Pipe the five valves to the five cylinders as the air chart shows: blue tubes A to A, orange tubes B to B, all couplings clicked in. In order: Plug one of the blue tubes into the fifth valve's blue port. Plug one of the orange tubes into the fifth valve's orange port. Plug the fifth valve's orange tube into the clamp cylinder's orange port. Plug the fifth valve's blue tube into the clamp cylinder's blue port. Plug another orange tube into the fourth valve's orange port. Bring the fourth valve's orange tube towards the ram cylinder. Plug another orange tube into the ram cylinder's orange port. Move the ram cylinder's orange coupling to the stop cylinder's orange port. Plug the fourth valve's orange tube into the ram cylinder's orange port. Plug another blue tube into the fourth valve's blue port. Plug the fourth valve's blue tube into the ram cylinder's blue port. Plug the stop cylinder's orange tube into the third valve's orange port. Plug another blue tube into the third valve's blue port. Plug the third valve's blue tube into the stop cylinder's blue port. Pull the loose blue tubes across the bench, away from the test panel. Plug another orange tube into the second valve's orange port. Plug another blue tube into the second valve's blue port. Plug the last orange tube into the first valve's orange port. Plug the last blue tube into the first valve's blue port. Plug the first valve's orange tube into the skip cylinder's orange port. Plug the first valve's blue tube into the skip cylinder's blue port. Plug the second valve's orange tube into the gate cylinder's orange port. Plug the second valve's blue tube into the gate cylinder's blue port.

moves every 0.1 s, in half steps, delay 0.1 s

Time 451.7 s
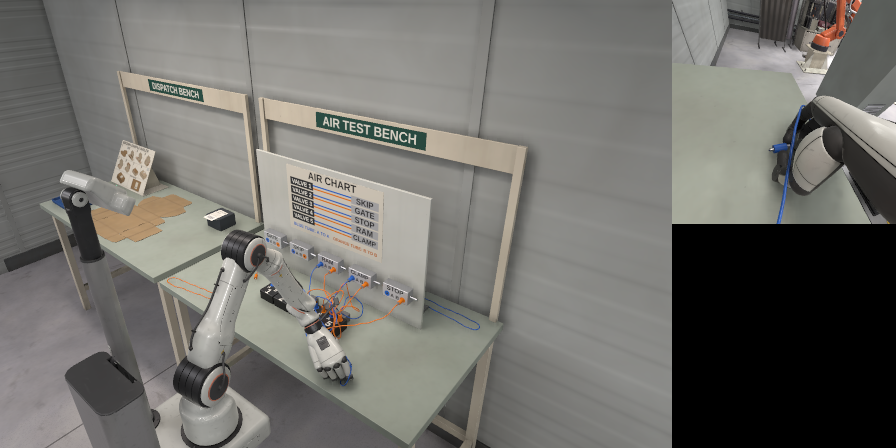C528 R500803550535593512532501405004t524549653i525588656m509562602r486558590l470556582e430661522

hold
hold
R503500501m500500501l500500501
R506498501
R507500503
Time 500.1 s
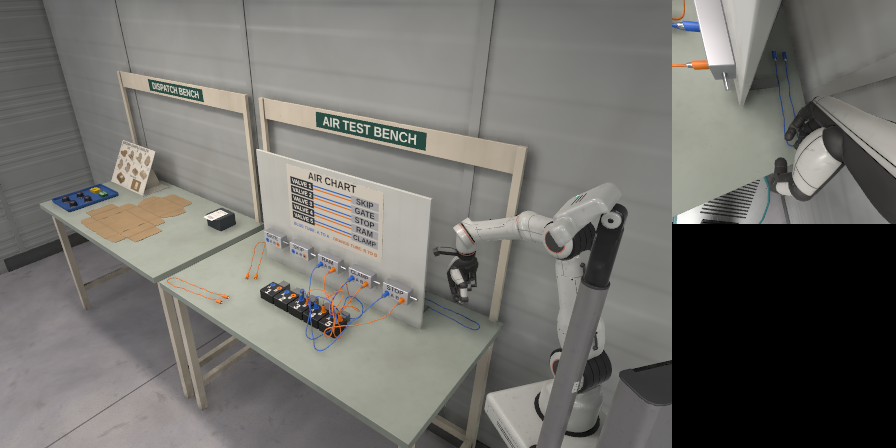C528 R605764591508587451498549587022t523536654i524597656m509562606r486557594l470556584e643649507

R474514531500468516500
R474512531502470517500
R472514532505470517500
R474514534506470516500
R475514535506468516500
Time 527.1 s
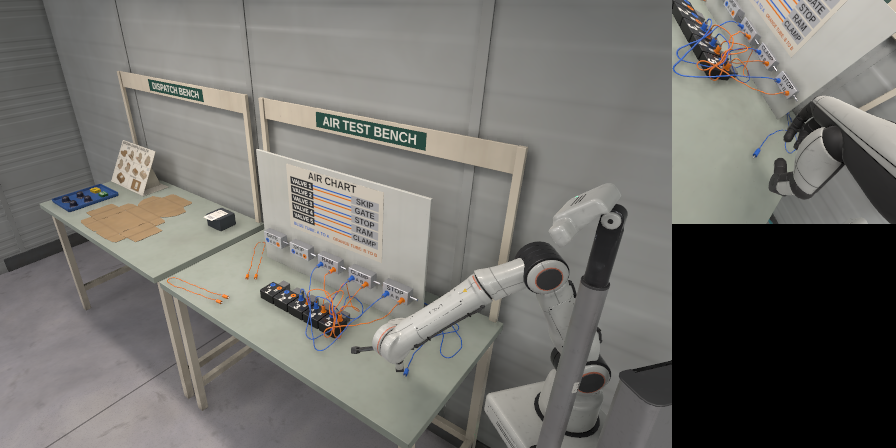C528 R542762529521596519519476595018t524538655i525592657m509562606r486557594l470556585e614653479

R491448550t500499500
R495466531t501504500r500500501
R498482515
Rt501505498i501496498m500500499r500500499l500500499
R501498502t501510496i502490495m500500496r500500496l500500496
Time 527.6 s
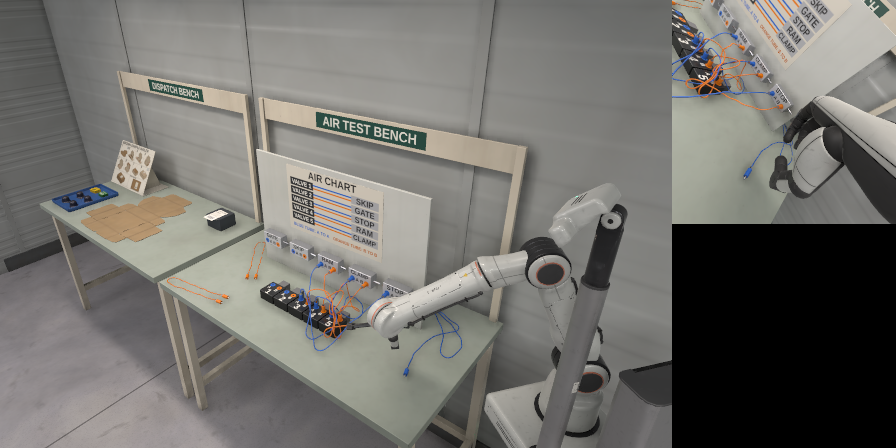C528 R540752538521596520519476595015t524539655i525591657m508561605r486557594l470556585e617652483

Rt500501500i500499500m500501500r499500500l500500499
Ri499504502r500500501l500500501
hold
Rm500500501 B498503498
B494509495
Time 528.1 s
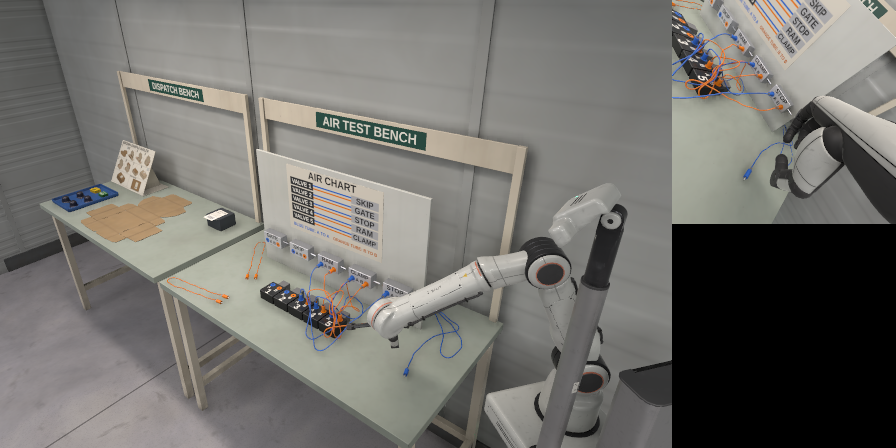C528 R540752538521596520519476595013t524542654i525591656m509562605r486557593l470556584e617652483

B489515491
B484521488
B480527484
B477533481
B473538478
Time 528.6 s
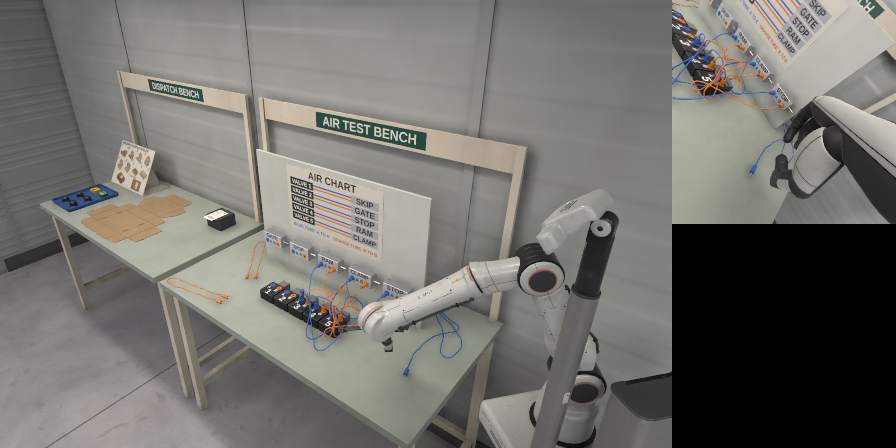C528 R534752533522596519523476594013t524542654i525591657m509562605r486557593l470556584e610652476

B470543474
B467548472
B465550471
B462553469
B461556467
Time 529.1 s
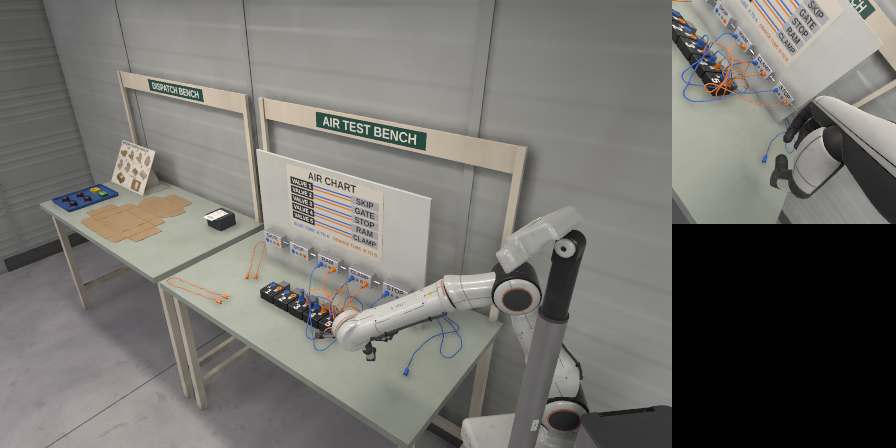C528 R522752525523596517532476592013t524542654i525591657m509562605r486557593l470556584e591652459

B460557466
B460559465
B459560465
B460557466
B461556467
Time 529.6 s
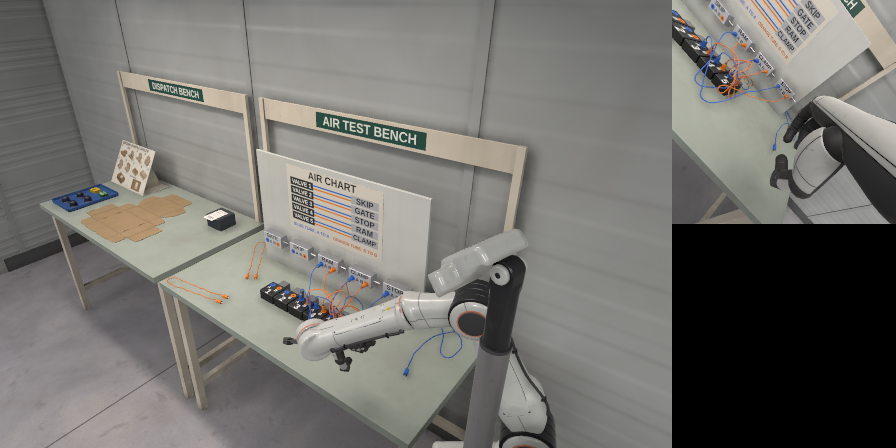C528 R502752513526596514544476586013t524542654i525591657m509562605r486557593l470556584e565652441

B461556467
B463552469
B465549471
B468546473
B472540476
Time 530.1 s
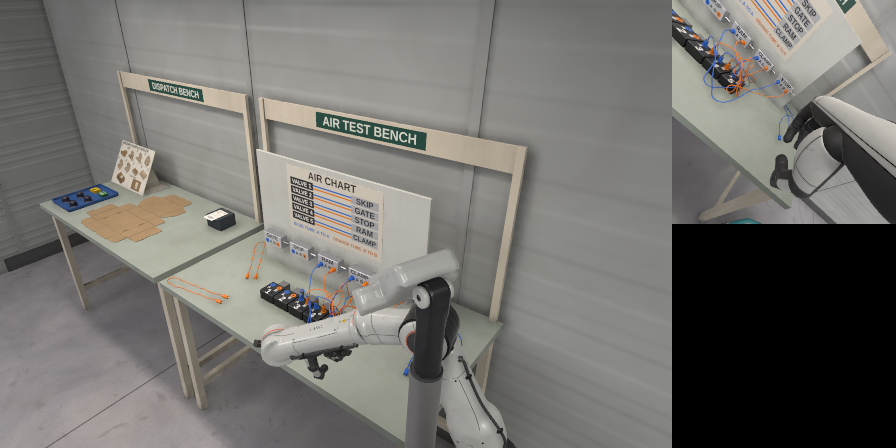C528 R485752506527596511554476580013t524542654i525591657m509562605r486557593l470556584e538652426

B475536479
B478530482
B482525485
B487519489
B491513493
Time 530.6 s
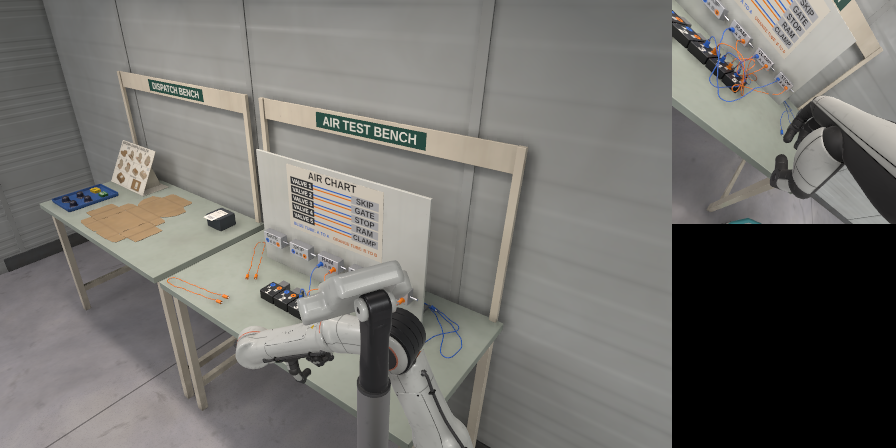C528 R475752503528596509559476577013t524542654i525591657m509562605r486557593l470556584e520652419

B495506496
B499503498
B501504498
B502509498
B502514496
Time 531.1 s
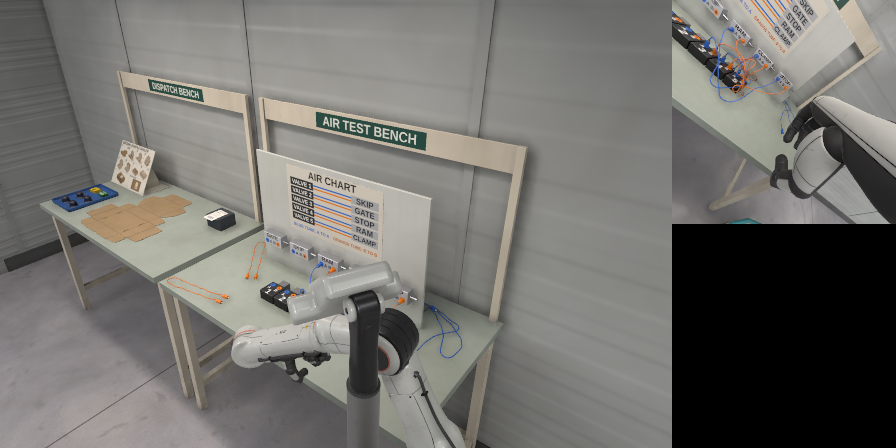C528 R473752504528596508561476576013t524542654i525591657m509562605r486557593l470556584e516652418

B503520494
B504524493
B505528492
B506533491
B507537489
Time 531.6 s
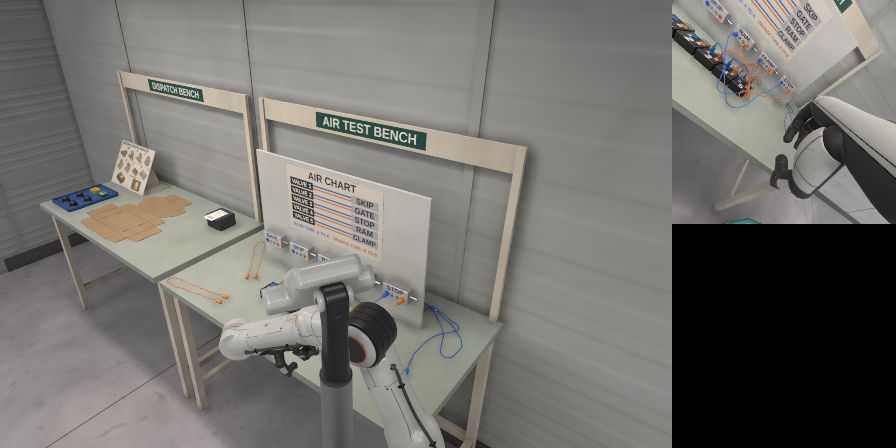C528 R464752511528596508563476574013t524542654i525591657m509562605r486557593l470556584e506652424

B508541487
B508545486
B509549486
B509552485
B510556483
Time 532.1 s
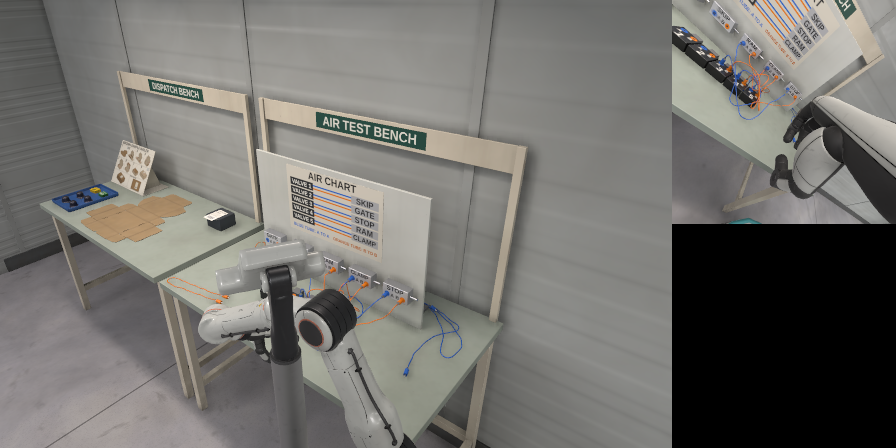C528 R448752525528596506566476571013t524542654i525591657m509562605r486557593l470556584e487652436

B511560482
B511561482
B512564481
B512565481
B513569479
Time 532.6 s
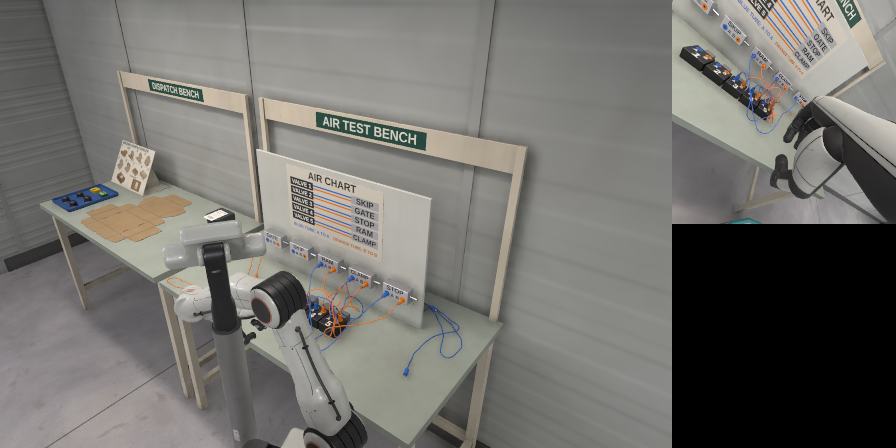C528 R428752546529596504571476566013t524542654i525591657m509562605r486557593l470556584e461652454

B513570479
B514572479
B513572479
B513572478
B514573478
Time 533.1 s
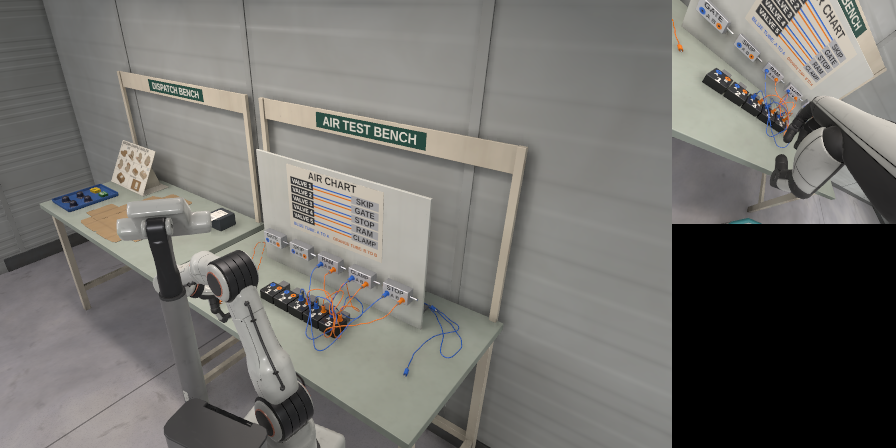C528 R406752573529596502576476560013t524542654i525591657m509562605r486557593l470556584e432652478

B514574478
B514575478
B514573479
B514573478
B514572478
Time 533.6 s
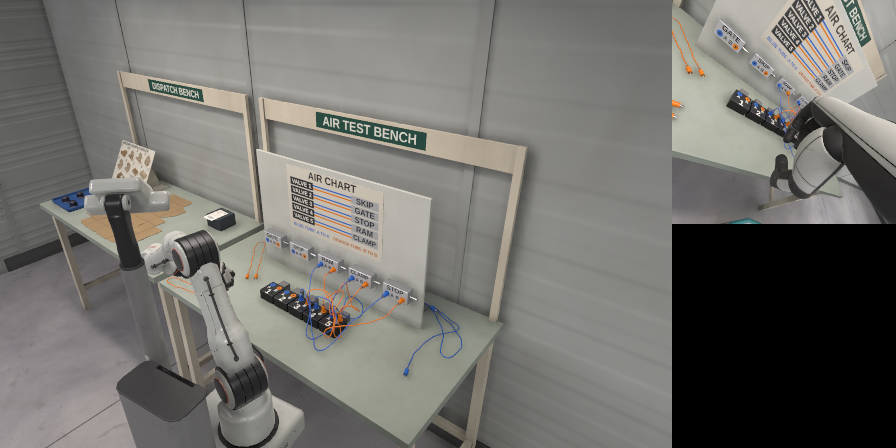C528 R386752602529596500581476554014t524542654i525591657m509562605r486557593l470556584e404652505

B513571479
B513570480
B512566480
B512565480
B511561482
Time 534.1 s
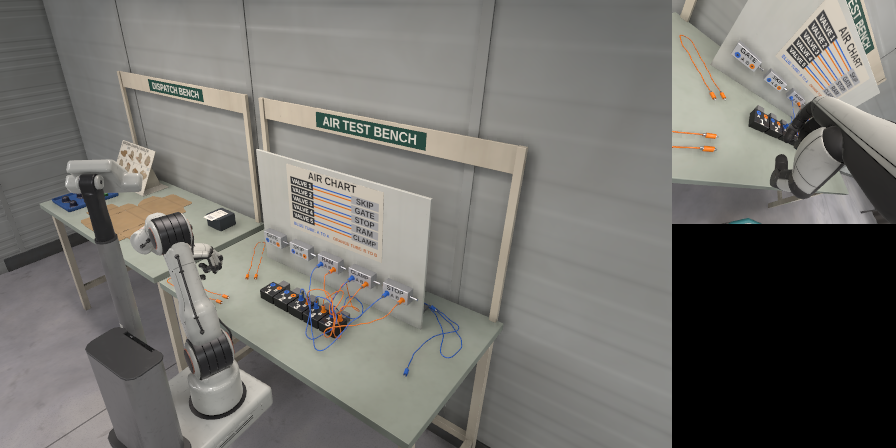C528 R370752631529596497585476547013t524542654i525591657m509562605r486557593l470556584e379652533

B511560483
B510555484
B510553484
B509550485
B508546486
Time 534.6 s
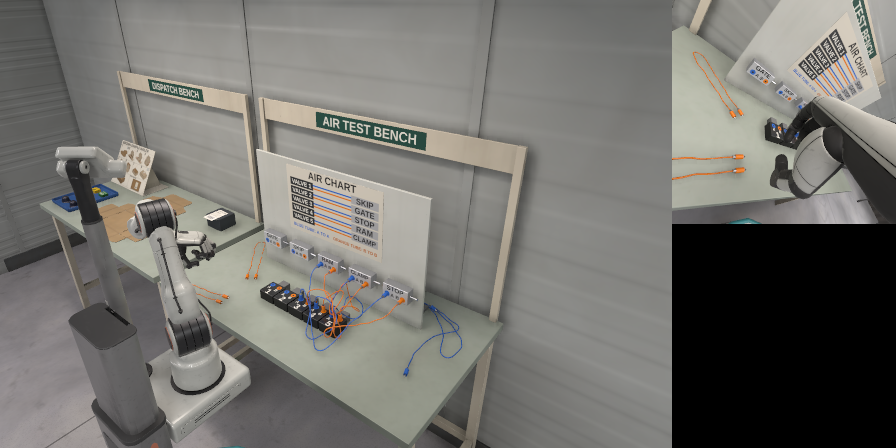C528 R358752655529596495588476542013t524542654i525591657m509562605r486557593l470556584e361652557

B507542487
B507537489
B506533490
B505529491
B504525493
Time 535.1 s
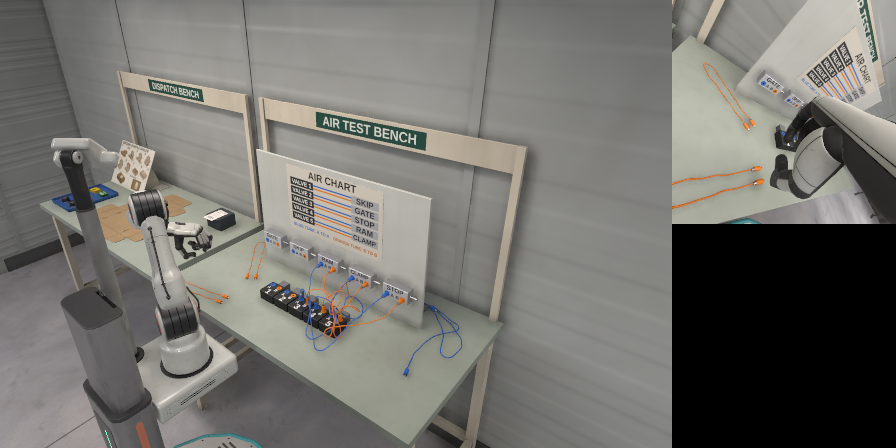C528 R351752672529596494589476538013t524542654i525591657m509562605r486557593l470556584e349652575

B504521494
B503515495
B502511497
B501506499
hold
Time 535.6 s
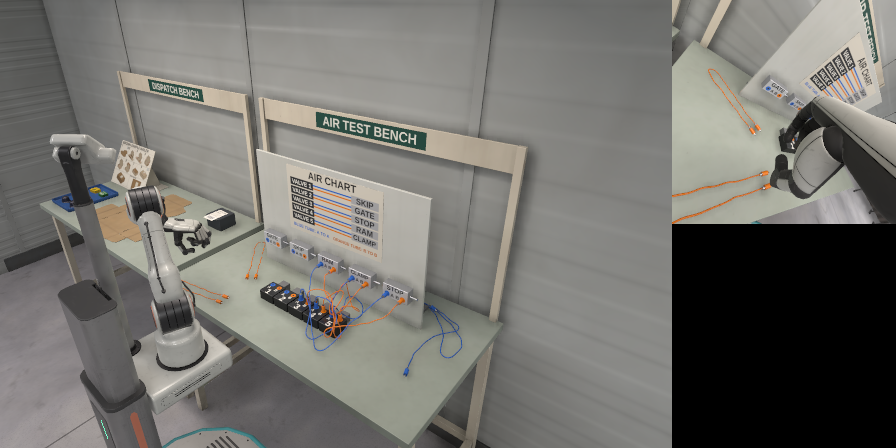C528 R348752679528596493590476536013t524542654i525591657m509562605r486557593l470556584e344652584

hold
hold
hold
E499500
E484500
E456500
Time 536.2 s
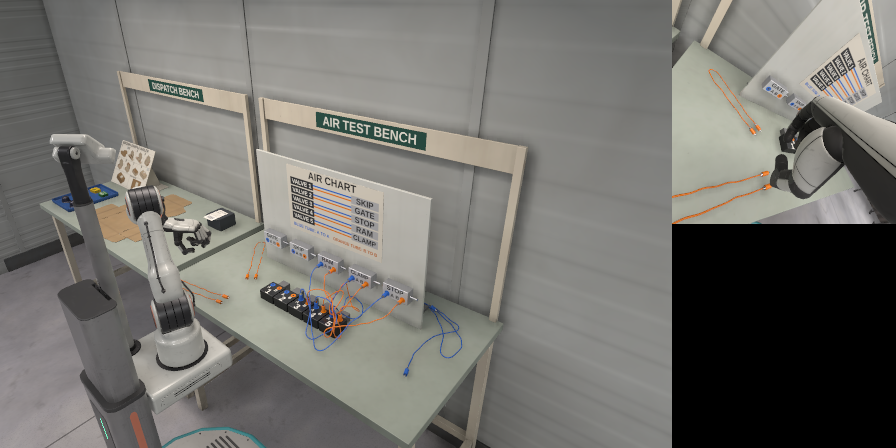C528 R347752679528596494590476536014t524542654i525591657m509562605r486557593l470556584e343652584

E422500
E394500
E380500
E384500
E406500
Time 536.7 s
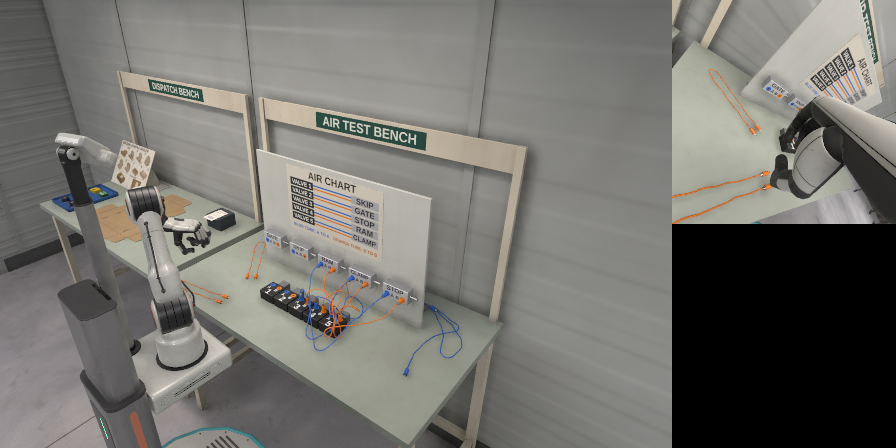C528 R347752679529596494590476536014t524542654i525591657m509562605r486557593l470556584e343652584

E439500
hold
hold
hold
hold
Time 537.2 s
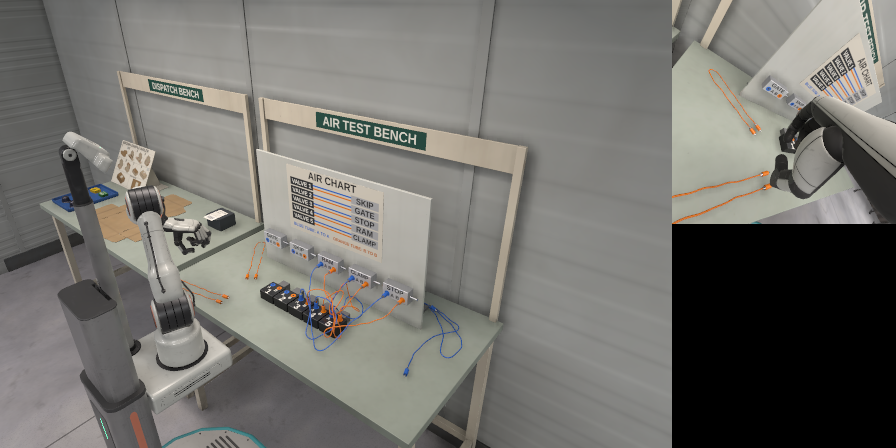C528 R347752679528596494590476536014t524542654i525591657m509562605r486557593l470556584e343652584

hold
hold
R503500497500494500500
R505502497502486501500
R507504495503478503500
R508506493503470503500
